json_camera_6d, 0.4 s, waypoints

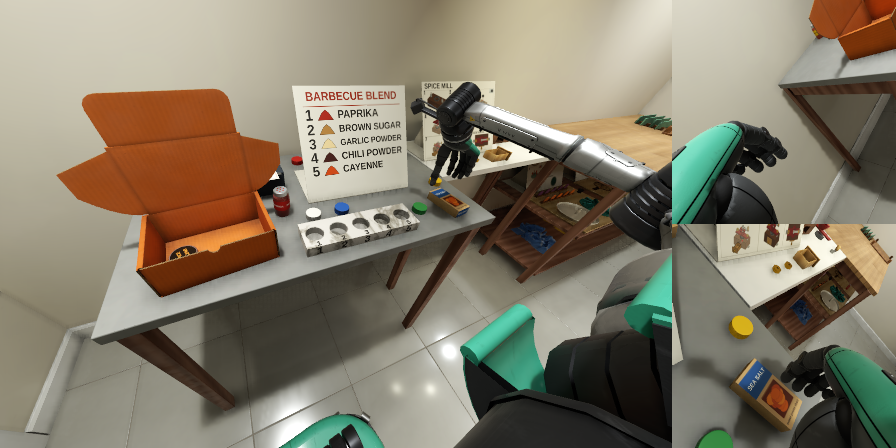R 301 -134 629, -6 75 66, 78 -37 50, 77, tips 15 1 124, 21 93 125, 4 92 125, -12 93 122, -28 93 108. L -719 184 100, -2 54 84, -20 82 -54, 77, tips 15 -1 124, 21 -93 125, 4 -93 125, -12 -94 122, -28 -95 107. Base. Head -29 35. Camera 425, 7 -73 -68
{"right": {"position": [0.301, -0.134, 0.629], "rotation": [-0.620, -0.543, 0.567, 0.783, -0.372, 0.499], "gripper": 0.077, "thumb": [0.015, 0.001, 0.124], "index": [0.021, 0.093, 0.125], "middle": [0.004, 0.092, 0.125], "ring": [-0.012, 0.093, 0.122], "little": [-0.028, 0.093, 0.108]}, "left": {"position": [-0.719, 0.184, 0.100], "rotation": [0.980, 0.175, -0.093, -0.197, 0.821, -0.535], "gripper": 0.077, "thumb": [0.015, -0.001, 0.124], "index": [0.021, -0.093, 0.125], "middle": [0.004, -0.093, 0.125], "ring": [-0.012, -0.094, 0.122], "little": [-0.028, -0.095, 0.107]}, "base": [0.000, 0.000, 0.000], "head": [-0.512, 0.619]}

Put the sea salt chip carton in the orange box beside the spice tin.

{"right": {"position": [0.367, -0.145, 0.658], "rotation": [-0.513, -0.608, 0.606, 0.856, -0.301, 0.421], "gripper": 0.077, "thumb": [0.015, 0.001, 0.124], "index": [0.021, 0.093, 0.125], "middle": [0.004, 0.092, 0.125], "ring": [-0.012, 0.093, 0.122], "little": [-0.028, 0.094, 0.108]}, "left": {"position": [-0.719, 0.184, 0.100], "rotation": [0.980, 0.175, -0.093, -0.197, 0.821, -0.536], "gripper": 0.077, "thumb": [0.015, -0.001, 0.124], "index": [0.021, -0.093, 0.125], "middle": [0.004, -0.093, 0.125], "ring": [-0.012, -0.094, 0.122], "little": [-0.028, -0.095, 0.107]}, "base": [0.000, 0.000, 0.000], "head": [-0.511, 0.619]}
